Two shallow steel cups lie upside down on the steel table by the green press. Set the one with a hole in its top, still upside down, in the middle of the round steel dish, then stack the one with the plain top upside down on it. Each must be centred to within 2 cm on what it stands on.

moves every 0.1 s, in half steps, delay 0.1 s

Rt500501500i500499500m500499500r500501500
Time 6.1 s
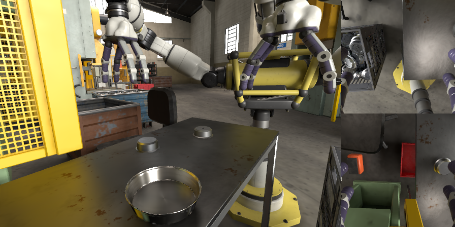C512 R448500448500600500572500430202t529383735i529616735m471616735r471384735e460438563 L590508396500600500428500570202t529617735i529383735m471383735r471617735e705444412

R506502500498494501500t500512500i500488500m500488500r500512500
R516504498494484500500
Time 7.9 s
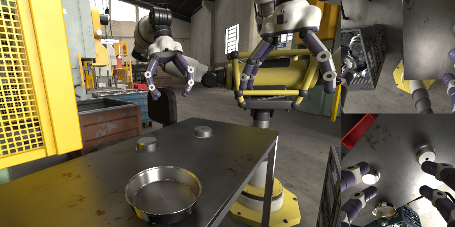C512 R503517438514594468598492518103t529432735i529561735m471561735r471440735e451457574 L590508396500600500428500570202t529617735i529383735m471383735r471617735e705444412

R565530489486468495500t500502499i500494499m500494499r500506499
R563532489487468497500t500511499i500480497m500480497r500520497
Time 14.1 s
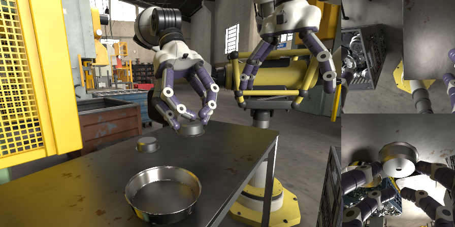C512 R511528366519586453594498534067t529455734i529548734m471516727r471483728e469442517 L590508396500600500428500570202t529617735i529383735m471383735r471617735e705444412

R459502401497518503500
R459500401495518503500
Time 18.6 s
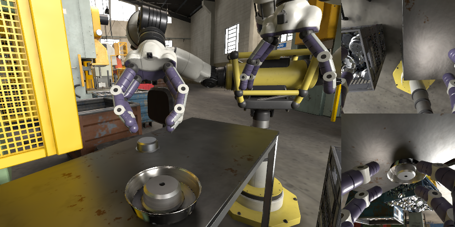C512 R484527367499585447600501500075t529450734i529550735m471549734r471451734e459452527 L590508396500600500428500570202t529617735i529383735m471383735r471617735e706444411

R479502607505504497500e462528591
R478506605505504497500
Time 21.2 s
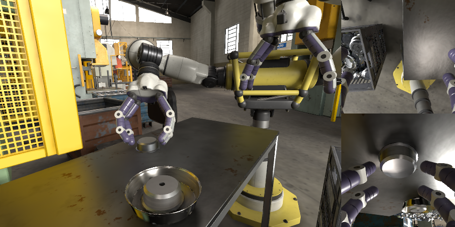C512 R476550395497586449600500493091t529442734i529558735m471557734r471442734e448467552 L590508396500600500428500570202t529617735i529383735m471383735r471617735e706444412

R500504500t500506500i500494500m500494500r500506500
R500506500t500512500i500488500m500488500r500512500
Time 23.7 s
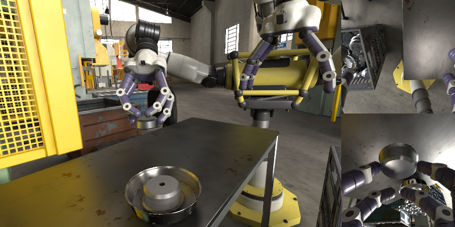C512 R478527388499586449600499497070t529454734i529549735m471517727r471482728e452458546 L590508396500600500428500570202t529617735i529383735m471383735r471617735e705444412

R521478408
R522494403499498502500
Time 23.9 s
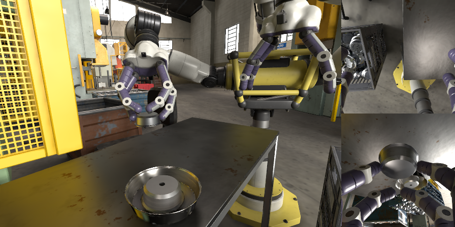C512 R480524378500586449600499498070t529454734i529549735m471517727r471482728e456453536 L590508396500600500428500570202t529617735i529383735m471383735r471617735e705444412

R522498403498496501500e533488413
R522498405496496501500e533496415
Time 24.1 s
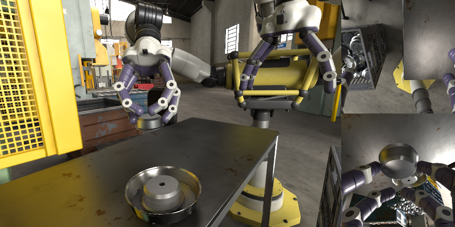C512 R483524367501587450600499500070t529454734i529549735m471517727r471482728e460451525 L590508396500600500428500570202t529617735i529383735m471383735r471617735e705444412

R522500403496496501500e537498414
R522500405e540500417
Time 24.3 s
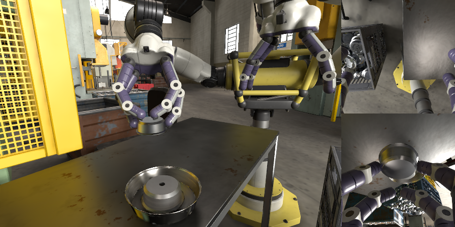C512 R486524357502587450600499502070t529454734i529549735m471517727r471482728e465451515 L590508396500600500428500570202t529617735i529383735m471383735r471617735e705444412

R520498406495498503500
R522500403495498503500
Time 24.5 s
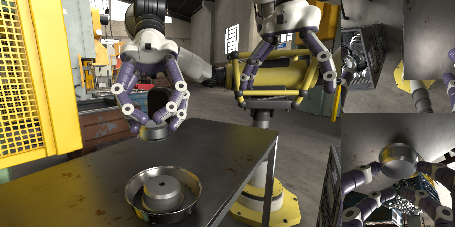C512 R488524346503587450600499504070t529454734i529549735m471517727r471482728e470452505 L590508396500600500428500570202t529617735i529383735m471383735r471617735e705444412

R520500406495498503500
R517504417497498503500
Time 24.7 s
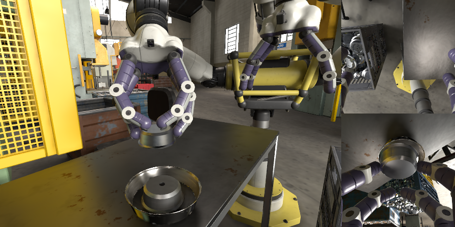C512 R491524336503587450600499505070t529454734i529549735m471517727r471482728e476453495 L590508396500600500428500570202t529617735i529383735m471383735r471617735e705444412

R515506432494498502500
R508512452494498502500
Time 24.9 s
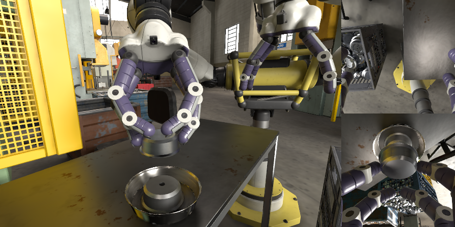C512 R493525328504587450600499507070t529454734i529549735m471517727r471482728e481455487 L590508396500600500428500570202t529617735i529383735m471383735r471617735e705444412

R503516472
R501508487
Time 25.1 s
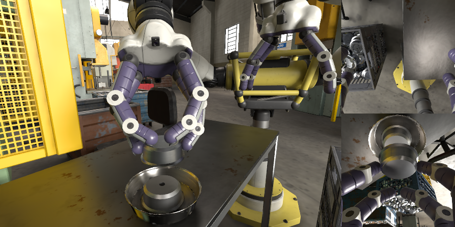C512 R493527324505586450600499507070t529454734i529549735m471517727r471482728e483457484 L590508396500600500428500570202t529617735i529383735m471383735r471617735e705444412

hold
hold
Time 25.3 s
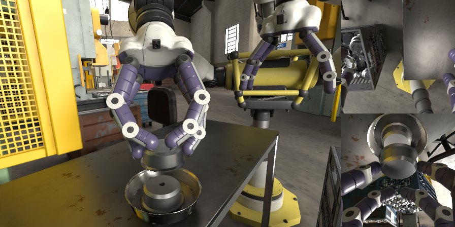C512 R494527324504586449600500507070t529454734i529549735m471517727r471482728e483457485 L590508396500600500428500570202t529617735i529383735m471383735r471617735e705444412

R498500501
hold
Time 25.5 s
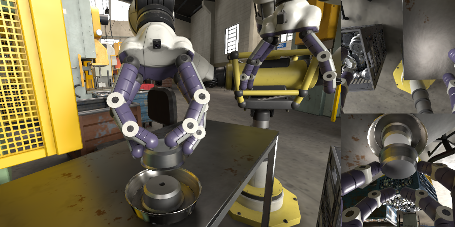C512 R493527324504586449600500507070t529454734i529549735m471517727r471482728e483457485 L590508396500600500428500570202t529617735i529383735m471383735r471617735e705444412

hold
R498512499
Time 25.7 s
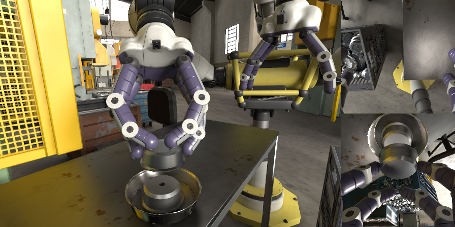C512 R493527324504586448600500507070t529454734i529549735m471517727r471482728e482457485 L590508396500600500428500570202t529617735i529383735m471383735r471617735e705444412

R498528499
R496540499
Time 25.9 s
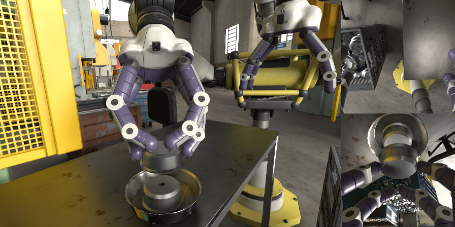C512 R493530324504586449600500507070t529454734i529549735m471517727r471482728e482458485 L590508396500600500428500570202t529617735i529383735m471383735r471617735e706444412

R498540499
R500534500
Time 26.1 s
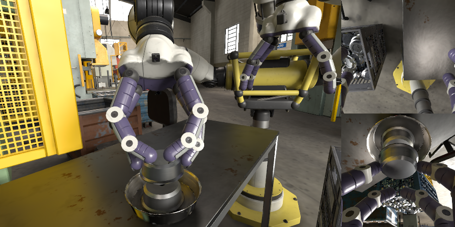C512 R493535324504586449600500507070t529454734i529549735m471517727r471482728e481460484 L590508396500600500428500570202t529617735i529383735m471383735r471617735e705444412

R500528500
R498522501
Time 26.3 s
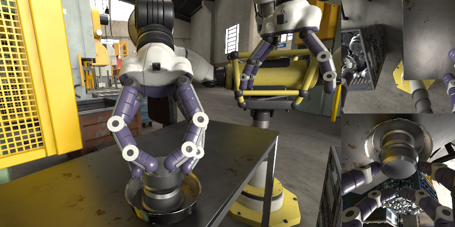C512 R493538323504586448600500507070t529454734i529549735m471517727r471482728e481461484 L590508396500600500428500570202t529617735i529383735m471383735r471617735e705444412

R498514501
hold
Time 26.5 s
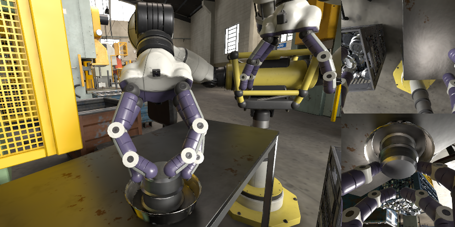C512 R493540323504586448600500507070t529454734i529549735m471517727r471482728e481462484 L590508396500600500428500570202t529617735i529383735m471383735r471617735e705444412

hold
R500502500
hold
Rt500516497i500475495
Rt500506499i500491499
Rt500499500i500501500m500501500r500499500
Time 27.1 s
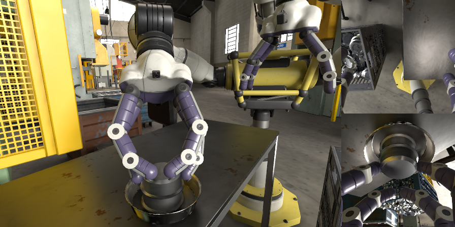C512 R493540324504586449600500507071t529453735i529550735m471517727r471482728e481462484 L590508396500600500428500570202t529617735i529383735m471383735r471617735e705444412

Rt500497500i500503500m500503500r500497500
Rt500495500i500505500m500506501r500494501
Rt500488500i500511500m500528505r500473505
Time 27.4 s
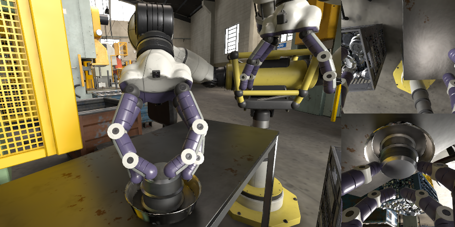C512 R493540324504586449600500507075t529451735i529552735m471518728r471481728e481462484 L590508396500600500428500570202t529617735i529383735m471383735r471617735e705444412

Rm500530506r500471506
Rt500497500i500504500m500527505r500474505
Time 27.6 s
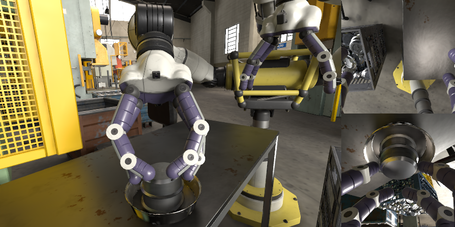C512 R493540323504586449600500507088t529444735i529557735m471532731r471467731e481462484 L590508396500600500428500570202t529617735i529383735m471383735r471617735e705444412

Rt500504499i500496499m500514502r500486502
Rt500505500i500493500m500507501
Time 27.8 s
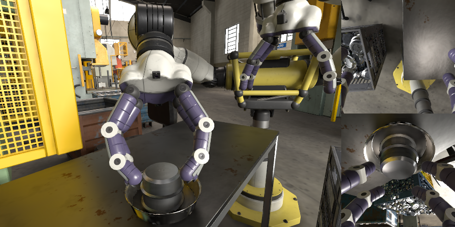C512 R493540324504586449600500507093t529442735i529560735m471548734r471451734e481462484 L590508396500600500428500570202t529617735i529383735m471383735r471617735e705444412

R500498500
R500484500i500497500
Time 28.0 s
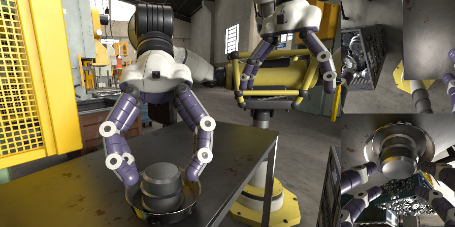C512 R493540324504586449600500507085t529446734i529556735m471552734r471448734e481462484 L590508396500600500428500570202t529617735i529383735m471383735r471617735e705444412

R500468500m500501500r500499500
R501444504
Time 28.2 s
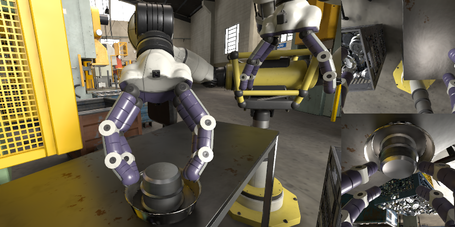C512 R493538323504586448600500507083t529446735i529554735m471553734r471448734e481460485 L590508396500600500428500570202t529617735i529383735m471383735r471617735e705444412

R503428512m500501500
R510422528
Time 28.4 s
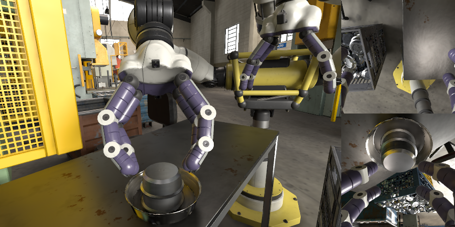C512 R493531324504585448600500507082t529446735i529554735m471553734r471447734e481457486 L590508396500600500428500570202t529617735i529383735m471383735r471617735e705444412

R516424545r500499501
R519432555
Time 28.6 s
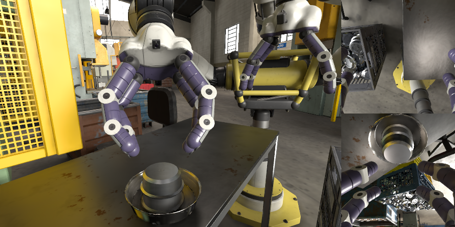C512 R494522328504585448600500507082t529446735i529554735m471553734r471447734e480452491 L590508396500600500428500570202t529617735i529383735m471383735r471617735e706444412

R520438559
R516448554
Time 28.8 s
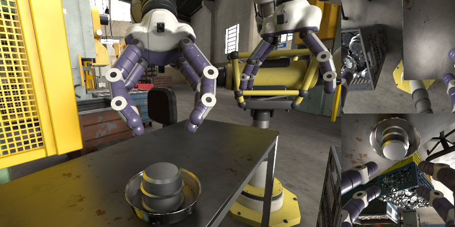C512 R496515334503585447600500506082t529446735i529554735m471553734r471446735e478448497 L590508396500600500428500570202t529617735i529383735m471383735r471617735e706444412

R514454546
R511468532
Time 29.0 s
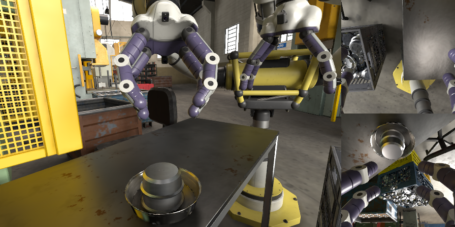C512 R498509340503585447600501506082t529446735i529554735m471553734r471446735e476445501 L590508396500600500428500570202t529617735i529383735m471383735r471617735e706444411

R508480521504498499500
R503492510
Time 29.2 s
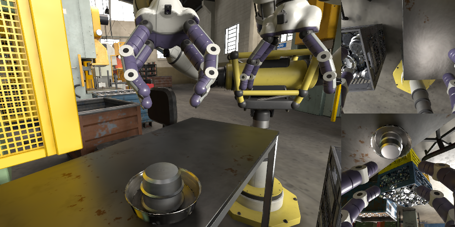C512 R499506343503585448600500506082t529446735i529554735m471553734r471446735e476443503 L590508396500600500428500570202t529617735i529383735m471383735r471617735e706444412

hold
R500502500
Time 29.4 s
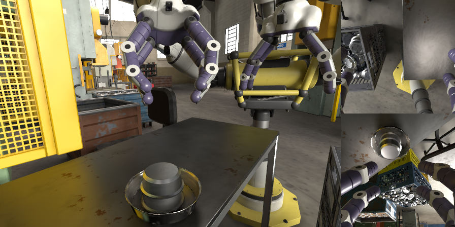C512 R499505344503585448600500507082t529446735i529554735m471553734r471446735e476443503 L590508396500600500428500570202t529617735i529383735m471383735r471617735e706444412

hold
hold
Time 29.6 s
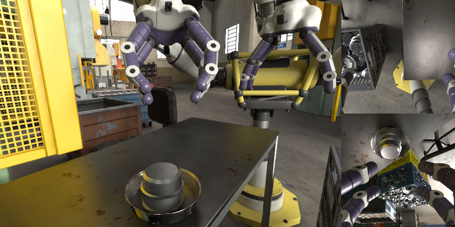C512 R499505344504586449600500507082t529446735i529554735m471553734r471446735e476444503 L590508396500600500428500570202t529617735i529383735m471383735r471617735e705444412

hold
hold
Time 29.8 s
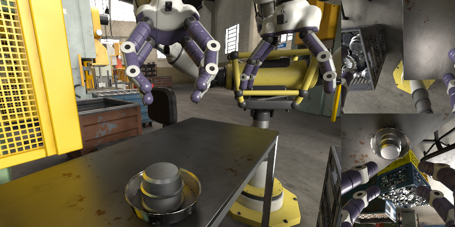C512 R499505344504586449600500507082t529446735i529554735m471553734r471446735e476444503 L590508396500600500428500570202t529617735i529383735m471383735r471617735e705444412

hold
hold
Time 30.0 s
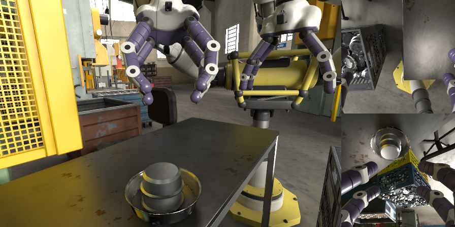C512 R499505344504586449600500507082t529446735i529554735m471553734r471446735e476444503 L590508396500600500428500570202t529617735i529383735m471383735r471617735e705444412

hold
hold
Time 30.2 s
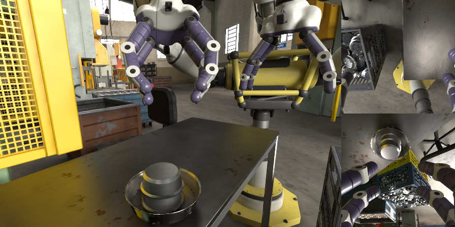C512 R499505344504586449600500507082t529446735i529554735m471553734r471446735e476444503 L590508396500600500428500570202t529617735i529383735m471383735r471617735e705444412

hold
hold
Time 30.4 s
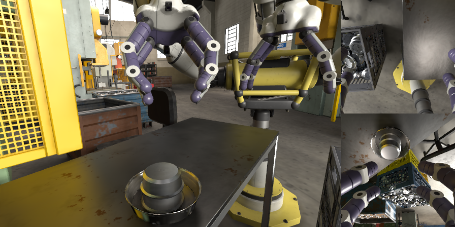C512 R499505344504586449600500507082t529446735i529554735m471553734r471446735e476444503 L590508396500600500428500570202t529617735i529383735m471383735r471617735e705444412

done
